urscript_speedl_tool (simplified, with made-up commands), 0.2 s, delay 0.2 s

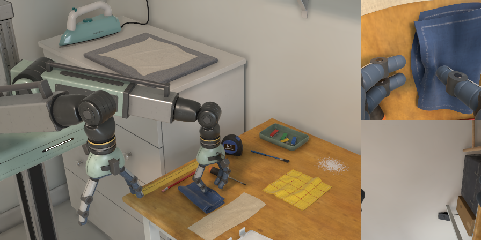R -201 781 1058, 0 100 0, 75 0 66, 126, tips 0 -75 146, 12 74 147, -12 74 147. L 39 1025 1461, 0 100 0, -86 0 -51, 35, tips 0 27 145, 12 -25 147, -12 -25 147. Camera 1056, -3 48 88, 100 6 0

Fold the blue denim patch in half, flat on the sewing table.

right: speedl(in_tool([0.000, 0.000, 0.000, 0.00, 0.00, 0.00]), a=5)
right: rq_move(0)
right: set_thumb([0.000, 0.000, 0.000])
right: set_index([0.000, 0.000, 0.000])
right: set_middle([0.000, 0.000, 0.000])
left: speedl(in_tool([-0.005, 0.049, -0.164, 0.02, 0.34, -0.06]), a=5)
left: rq_move(129)
left: set_thumb([0.000, 0.083, 0.000])
left: set_index([0.000, -0.089, 0.000])
left: set_middle([0.000, -0.089, 0.000])
